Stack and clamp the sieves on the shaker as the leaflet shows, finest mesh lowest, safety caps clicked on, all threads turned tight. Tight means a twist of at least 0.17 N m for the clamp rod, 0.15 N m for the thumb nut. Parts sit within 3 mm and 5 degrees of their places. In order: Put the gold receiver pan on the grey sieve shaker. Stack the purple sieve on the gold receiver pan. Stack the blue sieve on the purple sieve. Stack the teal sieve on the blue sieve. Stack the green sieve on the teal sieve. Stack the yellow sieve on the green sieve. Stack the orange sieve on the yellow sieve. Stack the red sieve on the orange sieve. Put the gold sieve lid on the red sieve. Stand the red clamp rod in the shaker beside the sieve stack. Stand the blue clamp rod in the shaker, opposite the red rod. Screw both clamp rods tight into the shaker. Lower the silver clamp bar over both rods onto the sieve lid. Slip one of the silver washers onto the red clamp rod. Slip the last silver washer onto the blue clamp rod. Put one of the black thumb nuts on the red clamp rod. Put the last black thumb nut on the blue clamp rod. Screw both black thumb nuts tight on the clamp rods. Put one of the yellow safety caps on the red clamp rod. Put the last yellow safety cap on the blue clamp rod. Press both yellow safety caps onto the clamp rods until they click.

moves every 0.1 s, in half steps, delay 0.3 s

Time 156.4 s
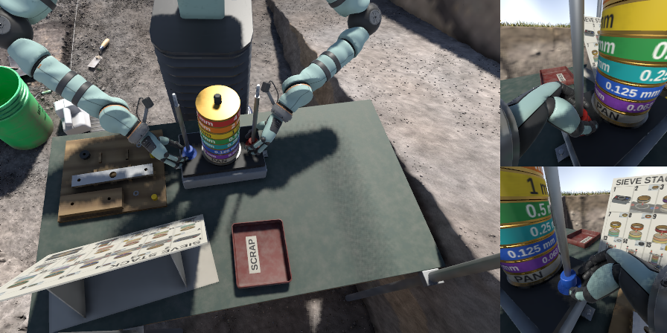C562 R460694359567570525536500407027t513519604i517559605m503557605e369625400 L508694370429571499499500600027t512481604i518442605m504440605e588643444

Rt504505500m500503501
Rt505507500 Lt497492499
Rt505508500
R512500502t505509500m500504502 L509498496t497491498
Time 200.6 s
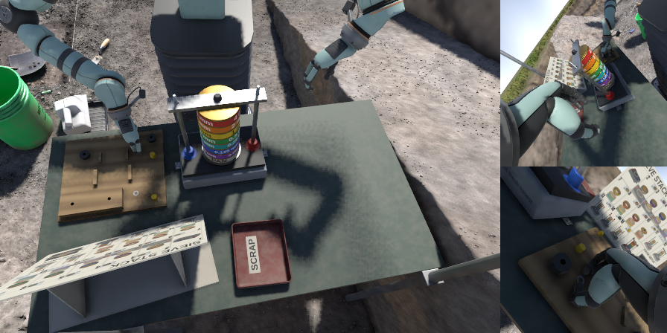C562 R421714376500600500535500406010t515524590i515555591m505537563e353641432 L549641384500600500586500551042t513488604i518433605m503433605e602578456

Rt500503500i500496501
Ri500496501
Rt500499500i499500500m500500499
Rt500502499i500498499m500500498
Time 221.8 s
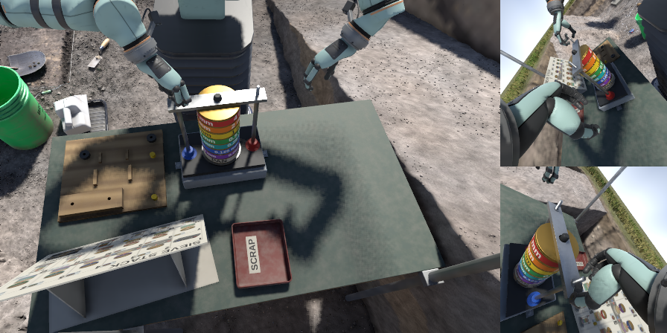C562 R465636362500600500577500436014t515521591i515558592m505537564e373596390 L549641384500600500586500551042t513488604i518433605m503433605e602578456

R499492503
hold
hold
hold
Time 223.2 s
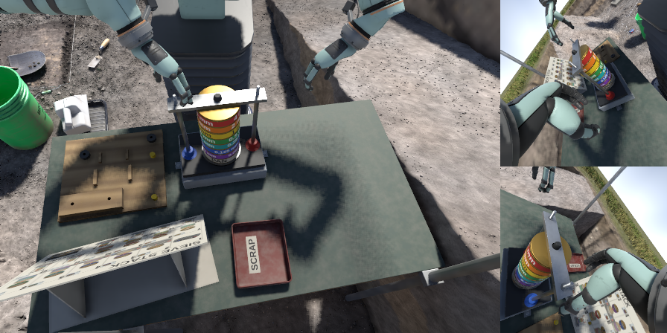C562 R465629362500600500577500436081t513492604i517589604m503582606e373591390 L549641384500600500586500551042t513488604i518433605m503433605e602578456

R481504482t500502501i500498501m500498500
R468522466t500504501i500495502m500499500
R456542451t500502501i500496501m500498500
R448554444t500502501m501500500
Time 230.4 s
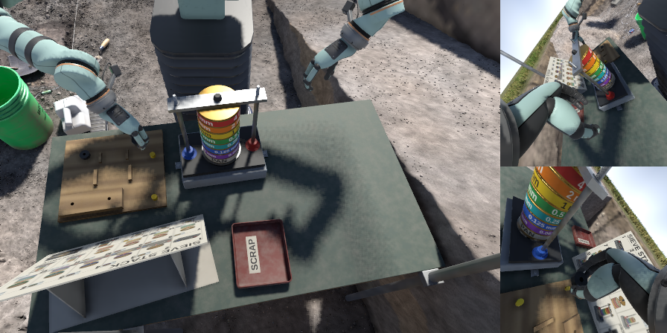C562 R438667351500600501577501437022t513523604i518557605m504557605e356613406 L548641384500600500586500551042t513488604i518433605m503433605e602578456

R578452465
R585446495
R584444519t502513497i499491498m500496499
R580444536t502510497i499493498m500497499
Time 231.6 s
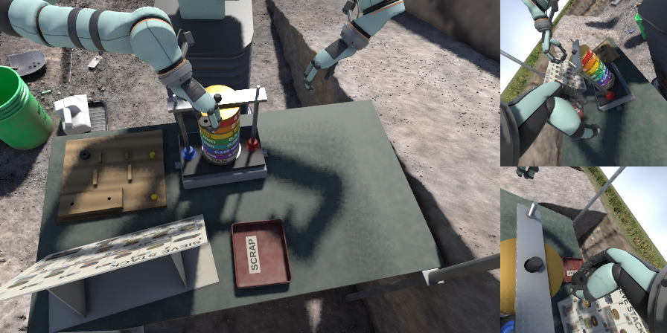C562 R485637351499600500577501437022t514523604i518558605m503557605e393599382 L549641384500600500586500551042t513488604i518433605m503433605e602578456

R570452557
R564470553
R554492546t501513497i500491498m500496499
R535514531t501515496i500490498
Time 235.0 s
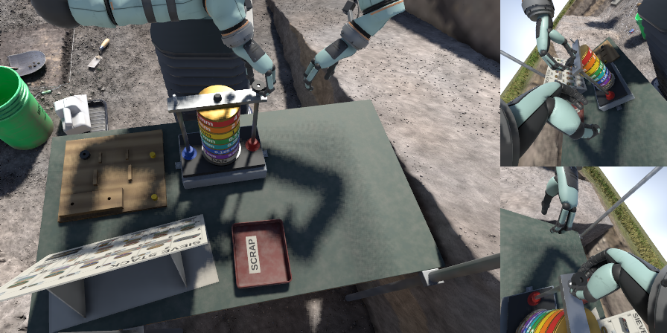C562 R511634372499600500577500437023t513522604i517558605m503557605e418591380 L549641384500600500586500551042t513488604i518433605m503433605e602578456

Rt500499500i500502500m500502500
Rt500498500i500502500m500502500
Rt500498500i500503500m500503500
Rt500495500i500505500m500506500
Rt500494500i500505500m500506500
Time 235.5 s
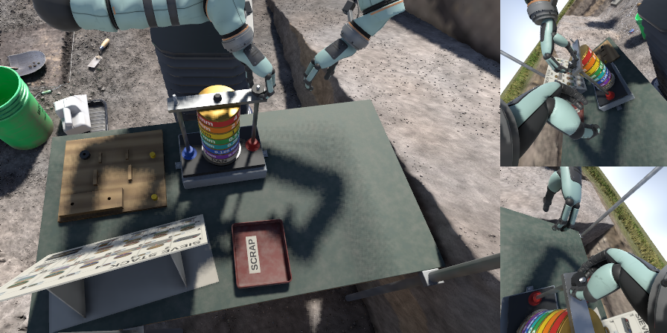C562 R511636372499600500577500437027t513520604i518559605m503558605e419593380 L549641384500600500586500551042t513488604i518433605m503433605e602578456

hold
hold
hold
hold
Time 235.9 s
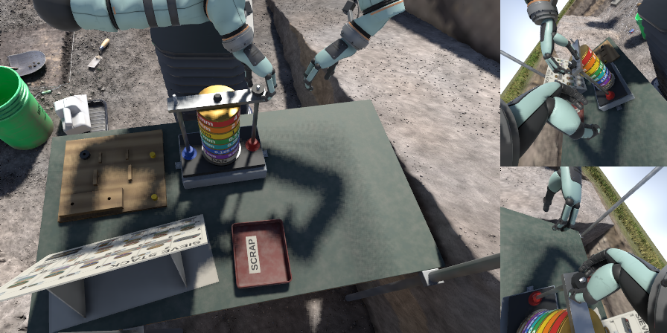C562 R511636372499600500577500437037t513515604i518564605m503564605e419593380 L549641384500600500586500551042t513488604i518433605m503433605e602578456

R496494502
R496480502
R497462503
R497444503
R492436501
R468448501
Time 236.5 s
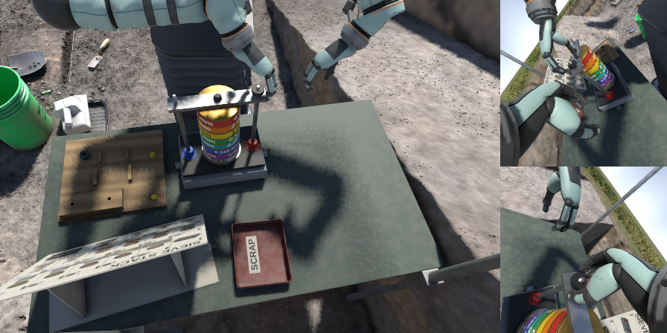C562 R511635372499600500577501437040t513513604i518565605m503565605e418592380 L549641384500600500586500551042t513488604i518433605m503433605e602578456

R437468500
R412488498
R397498498i500501500
R393506498
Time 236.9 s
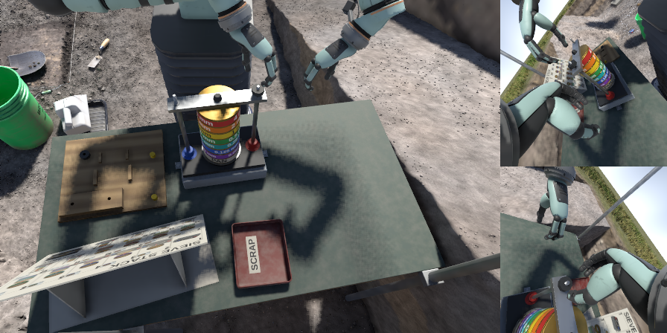C562 R509624372499600500577500437040t513513604i518565605m503565605e416584381 L549641384500600500586500551042t513488604i518433605m503433605e602578456

R394512497 L496494502
R395514499 L489482500500494500500
R395516499 L476470495500488500500
R394518497 L456466488500484500500
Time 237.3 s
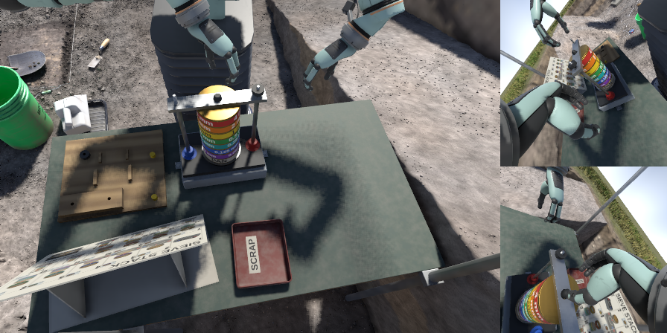C562 R491622371500600500577500437040t513513604i518566605m503565605e395585383 L548641384500600500586500551042t513488604i518433605m503433605e602578456

R394518497 L441468484500482500500
R393520498 L438474483500474500500e498518453
R395520499t500499500 L441480484500466500500e494514450
R398518500 L439482484500464500500e493522442
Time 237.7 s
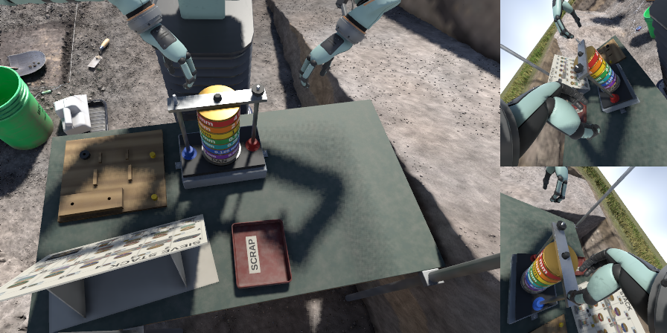C562 R466627370500600499577500437040t513513604i518566605m503565605e373588391 L543636382500600500582500558042t513488604i518433605m503433605e602579454

R397518498 L437482483498462501500e487532429
R396518496 L431482479498462501500e476530412
R397522498 L428482478501462502500e463522403
R399528497 L431484479499468503500e455512408
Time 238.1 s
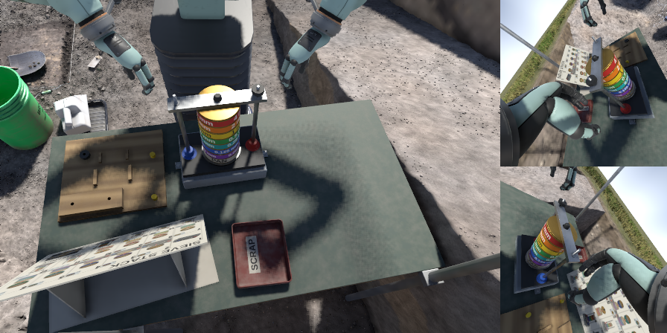C562 R443631369500600500577500437041t512513604i518566605m503565605e354590407 L530632378501600501567499575042t513488604i518433605m503433605e601583443

R402532498500500500500 L443486483498474501500
R406540499 L468490492
R410548499m501501500 L490494502500496500500
R419556499
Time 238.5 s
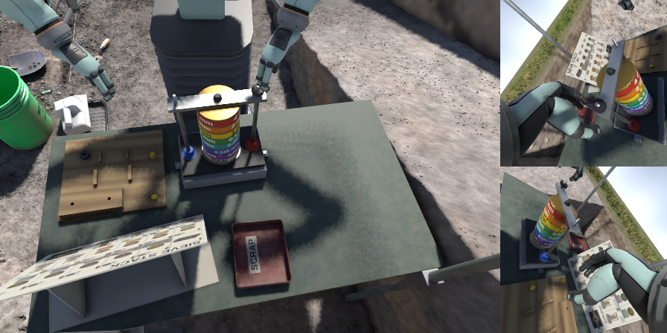C562 R420637368500600500577500437041t512513604i518566605m503565605e343588425 L515628373500600500544500590042t513488604i518433605m503433605e594588424

R426566501m500501500
R435576499 L503500501
R441582499
R452588501
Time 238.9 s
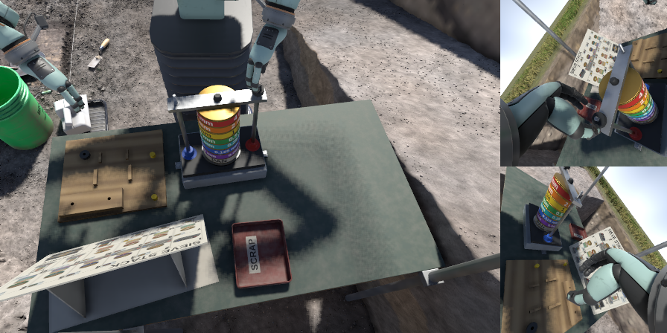C562 R400648367501600500577499436041t512513604i518566605m504566605e339585437 L511627372500600500539500592042t513488604i518433605m503433605e590587418

R463592500
R474596500
R482598503
R490598502
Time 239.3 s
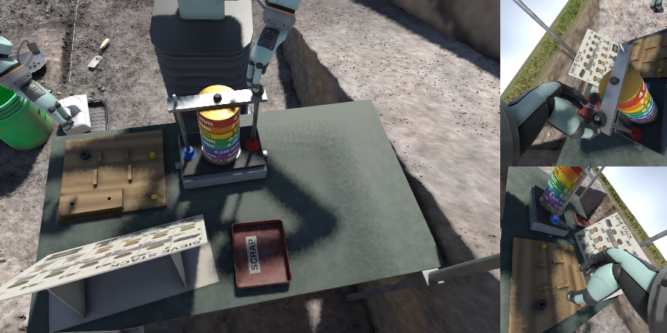C562 R387667366501600500577500437041t512513604i518566605m503567605e338591438 L511628371500600500539500592042t513488604i518433605m503433605e590587418

R496598502
R499584503e513560486
R501562502e512544488
R501530502
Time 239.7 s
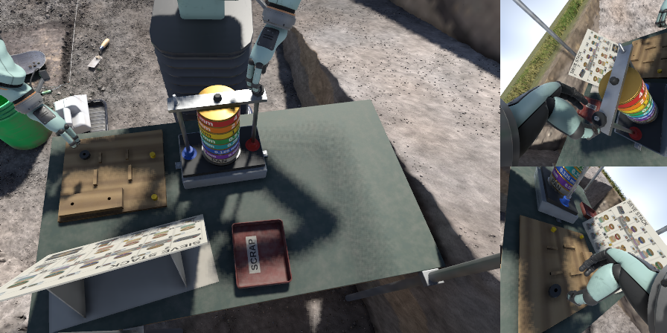C562 R383689366501600500577500437041t512513604i518566605m503567605e338606435 L511627372500600500539500592042t513488604i518433605m503433605e590587418

R501508502
hold
hold
hold
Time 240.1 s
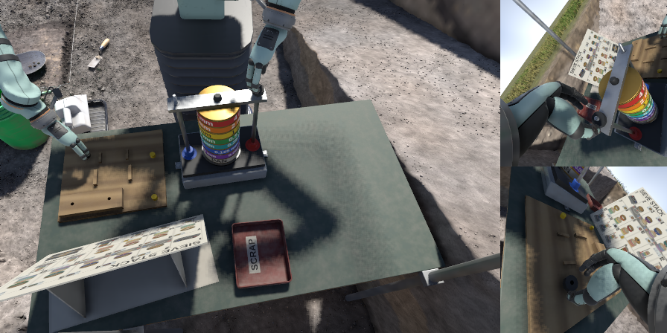C562 R382703366500600500577500437041t512513604i518566605m503567605e341616433 L511628371500600500539500592042t513488604i518433605m503433605e590587418

hold
R503494501
R504494500 L503498503
hold
hold
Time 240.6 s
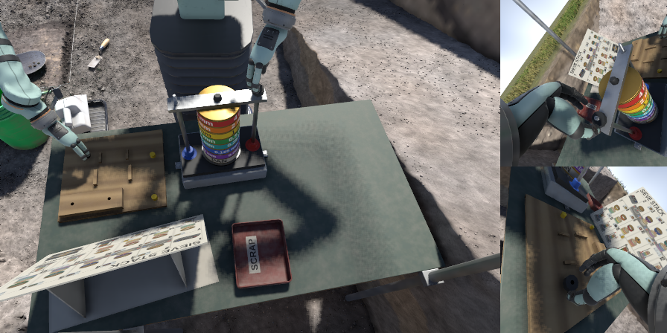C562 R382704366500600500577500437041t512513604i518566605m503567605e341616433 L511628371500600500539500592042t513488604i518433605m503433605e590587418

hold
R501510502t500503500i500498500m500499500
R501524502t501508499i500495499m500498499
R500530500t500501500i500499500m500499500
R501528502t500505500i500497500m500497500
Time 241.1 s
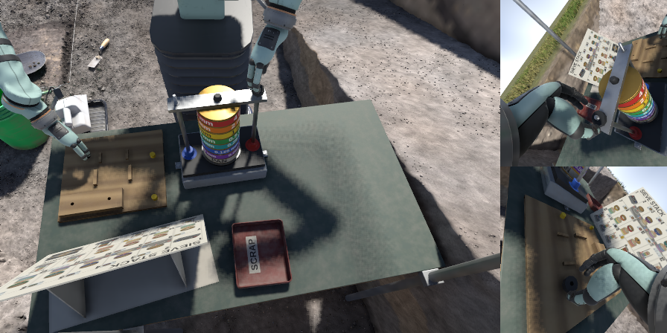C562 R383703366500600500577500436041t512513604i518566605m503567605e341616433 L511628372500600500539500592042t513488604i518433605m503433605e591587418

R502514504t500499500i500500501m500499500
R501502502t500503500i500498500
Rt500498500i501500500m500499500
Rt500504500i500495500m500496500
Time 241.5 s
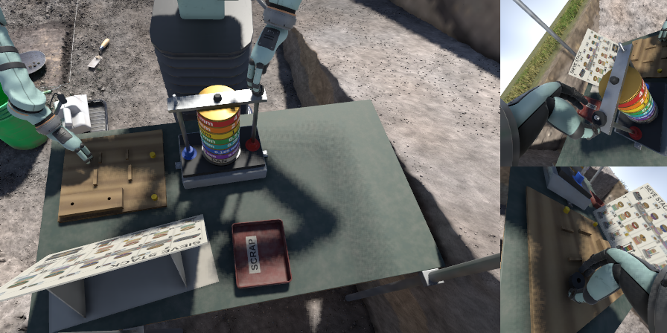C562 R383710366500600500577500437035t513517604i518563605m503565605e342621433 L511628372500600500539500592042t513488604i518433605m503433605e591587418

hold
Ri500495500m500496500
Rt500503500i500495499m500496500
Rm500496500
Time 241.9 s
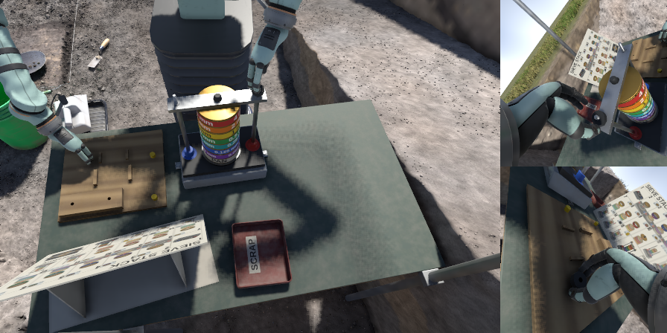C562 R383710366500600500577500436033t513518604i518562605m503563605e342622433 L511628372500600500539500592042t513488604i518433605m503433605e591587418

Rt500504499i500495499m501500500
Rt501510497i500492498m500499499
Rt501515496i499489497m500497499
hold
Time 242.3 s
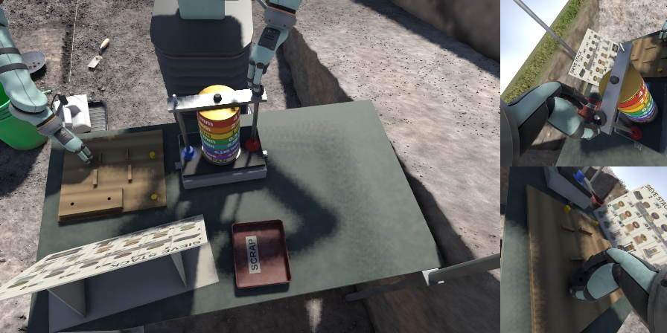C562 R383710366500600500577500436025t513521604i518559605m503558605e342622433 L511628372500600500539500592042t513488604i518433605m503433605e591587418

Ri499488497
Ri499487497m500496499
hold
Rt502514496
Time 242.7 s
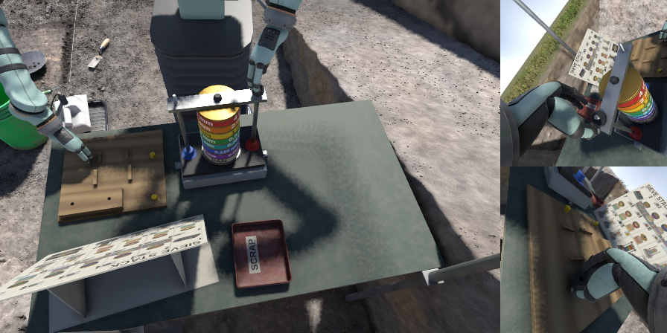C562 R383710366500600500577500436022t513523604i518558605m503557605e342622433 L511628372500600500539500592042t513488604i518433605m503433605e591587418

R499488503
R499470503
R507448501
R522430501500498500500
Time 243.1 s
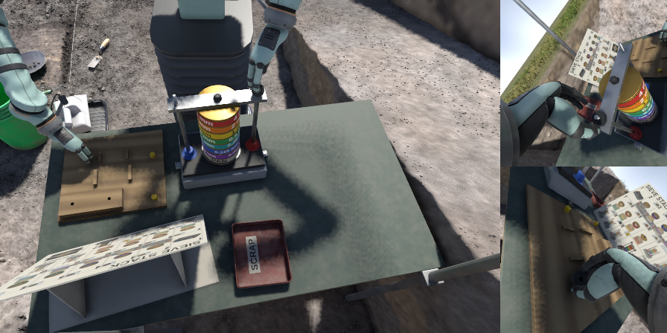C562 R383710366500600500577500437022t513523604i517558605m503556605e342622433 L511628372500600500539500592042t513488604i518433605m503433605e591587418

R543420499500496500500
R565420499500496500500
R577422498502496499500
R580422499502496499500
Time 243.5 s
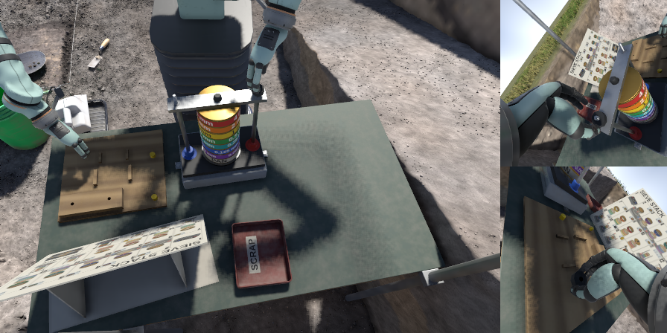C562 R385700366500600500578500437022t513523604i517558605m503556605e340614433 L511628372500600500539500592042t513488604i518433605m503433605e591587418

R580422499500496500500e510474472
R580422499499496498500e513478469
R580422499501496497500
R580422499502494499500
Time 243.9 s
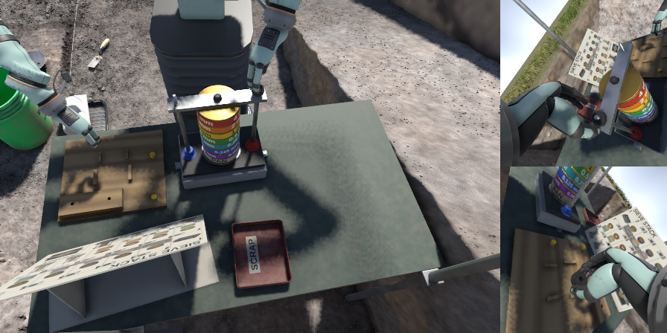C562 R398686365500600500579500439022t513523604i517558605m503556605e341605428 L511628372500600500539500592042t513488604i518433605m503433605e591587418

R580422499
R580422499499496498500
R580422499499496498500
R578424500500496500500
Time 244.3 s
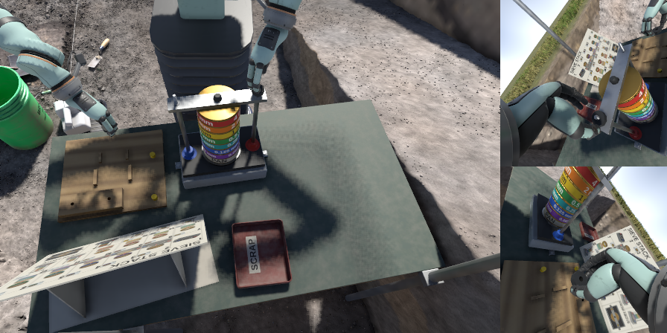C562 R415669365500600500581500442022t513523604i517558605m503556605e344601421 L511628372500600500539500592042t513488604i518433605m503433605e591587418

R580422499500494500500
R580422499
R578422500499496498500
R578422500499494498500
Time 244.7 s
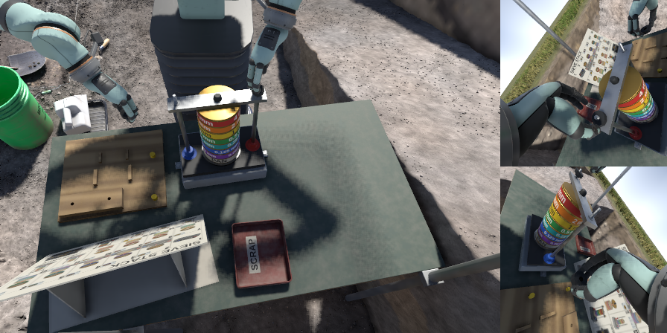C562 R435650364500600500583500445022t513523604i517558605m503556605e351598410 L511628372500600500539500592042t513488604i518433605m503433605e591587418

R575430499
R569440499500496500500
R552466500500496500500
R529502501
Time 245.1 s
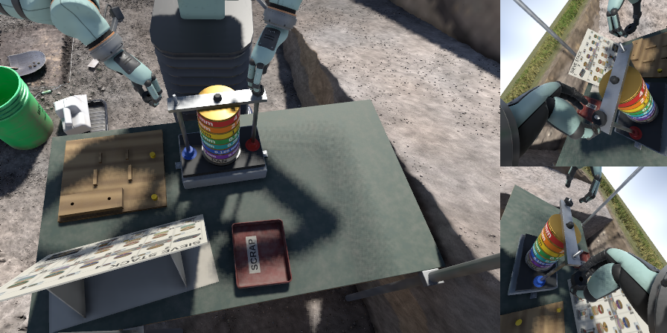C562 R450636363500600500585500447022t513523604i517558605m503556605e362592398 L511628372500600500539500592042t513488604i518433605m503433605e591587418

R510518502499498498500
hold
hold
hold
